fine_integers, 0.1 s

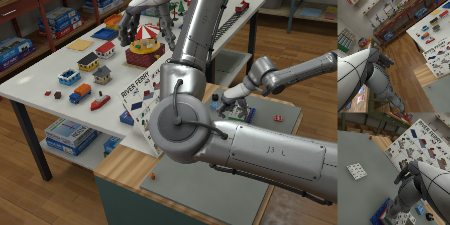R 566 -388 113, 1 0 -100, 93 37 1, 30, tips 14 18 124, 17 82 125, 6 47 80, -11 43 71. L 675 -5 599, 0 0 -100, -100 0 0, 104, tips 9 10 133, 25 -112 135, 6 -113 135, -11 -113 131. Base. Camera 293 661 957, 37 -71 -60, -90 -42 -6
56571,-38824,11341,17650,25932,133,2975,1421,1844,12432,1657,8207,12504,644,4672,7981,-1129,4322,7089,67476,-468,59880,-22213,22204,46,10370,877,990,13309,2490,-11247,13484,648,-11255,13532,-1138,-11326,13128,0,0,0

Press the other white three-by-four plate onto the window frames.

56840,-35752,11109,14247,27975,148,2781,1421,1644,12433,1657,8307,12404,644,4672,8081,-1029,4322,7089,67466,-465,59865,-22216,22210,38,10370,877,990,13309,2491,-11247,13484,648,-11255,13532,-1138,-11327,13128,6,-1,3
